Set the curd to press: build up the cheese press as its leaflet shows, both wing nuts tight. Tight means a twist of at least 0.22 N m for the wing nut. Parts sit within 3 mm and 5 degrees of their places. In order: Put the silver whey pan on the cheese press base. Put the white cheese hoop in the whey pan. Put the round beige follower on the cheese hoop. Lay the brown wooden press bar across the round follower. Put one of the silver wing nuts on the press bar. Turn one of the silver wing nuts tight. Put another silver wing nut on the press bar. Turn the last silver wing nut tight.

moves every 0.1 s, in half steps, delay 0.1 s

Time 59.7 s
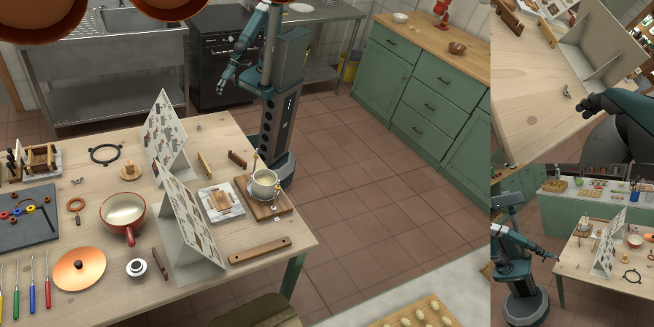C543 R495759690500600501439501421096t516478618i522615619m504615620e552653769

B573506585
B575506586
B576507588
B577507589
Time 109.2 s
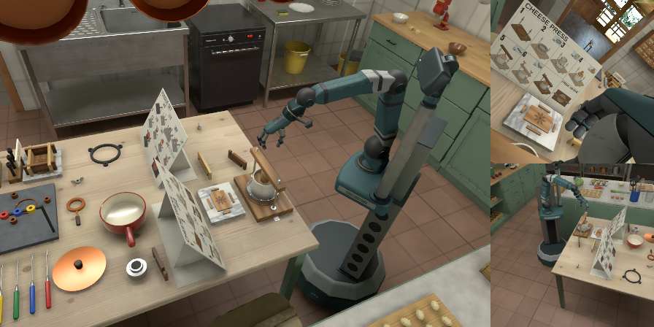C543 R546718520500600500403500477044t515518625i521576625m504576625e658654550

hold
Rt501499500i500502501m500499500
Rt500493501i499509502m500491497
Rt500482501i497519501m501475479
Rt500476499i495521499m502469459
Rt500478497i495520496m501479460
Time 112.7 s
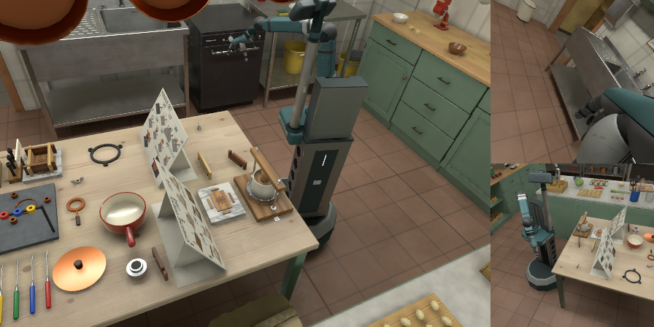C543 R507718715500600500413500549072t515488623i515606623m506543574e611654661

B531499471
R501498497 B522499480
B513499487
R500498496 B505500495
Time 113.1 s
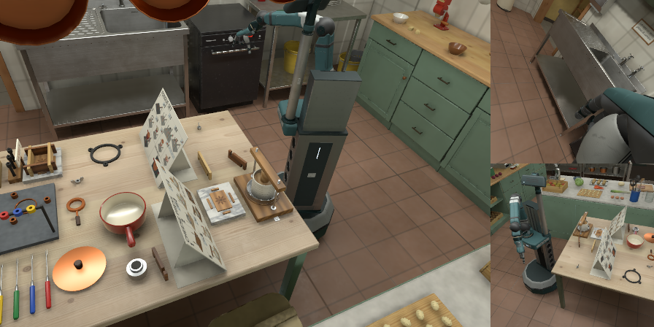C543 R512718738500600500418500557072t515488623i515606623m506543574e611654676

B503500500
B505500504
B509500508
B513500513
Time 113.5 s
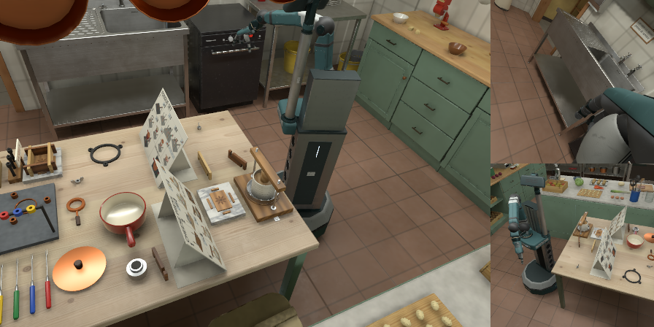C543 R512718740500600500418500557072t515488623i515606623m506543574e611654678

B517500517
B521500522
R500502500 B524500525
B527500529
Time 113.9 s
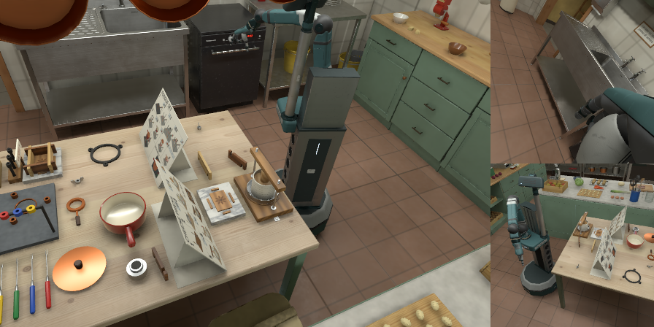C543 R508718742500600500415500553072t515488623i515606623m506543574e609654684

R500500500500498500500 B531501533
B535501538
R498500501 B538501540
B541502542
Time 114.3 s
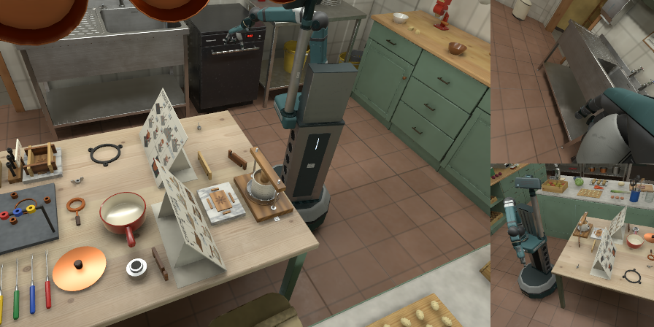C543 R499718744500600500411500545072t515488623i515606623m506543574e605654695

B544502547
R500500500 B548502549
B551503551
R500500500 B554503555
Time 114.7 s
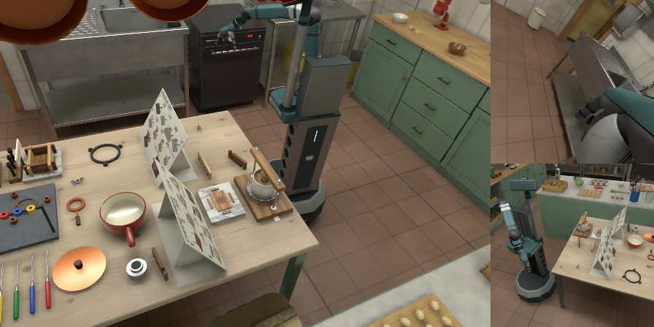C543 R487718746500600500406500534072t515488623i515606623m506543574e598654710

B556503556
B558503558
B561504561
B564504564
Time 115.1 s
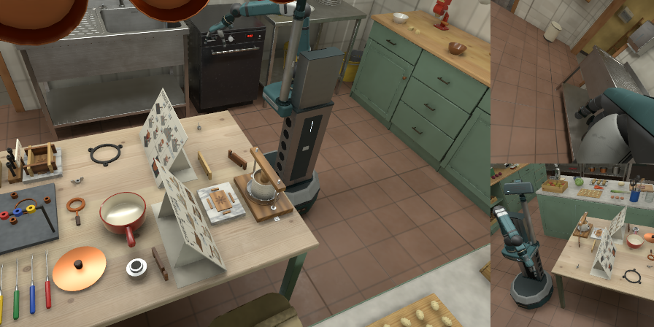C543 R470718745500600500402500519072t515488623i515606623m506543574e586654727

B566504565
B568505567
B570505569
B572505569
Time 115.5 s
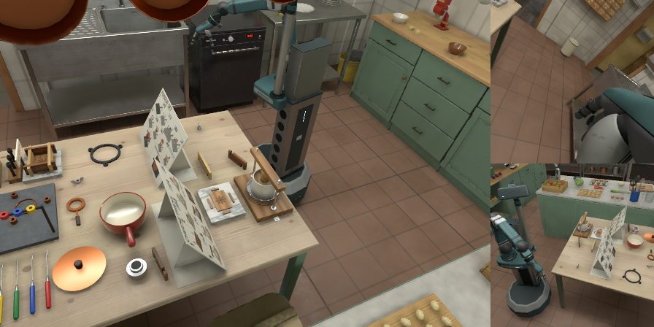C543 R452718741500600500400500500072t515488623i515606623m506543574e568654745

B574505570
B576506573
B577506575
B577506574
